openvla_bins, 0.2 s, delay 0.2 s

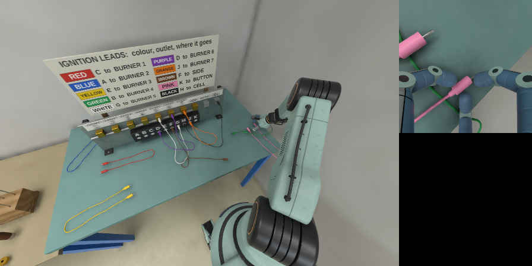R 402 -62 967, -20 14 97, 63 -74 23, 26, tips 0 -21 133, 18 11 133, -18 11 132. Base. Camera 1547, 0 -62 -78

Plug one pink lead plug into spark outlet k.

128 129 129 128 128 128 10 128 131 126 124 126 125 132 125 126 128 128 128
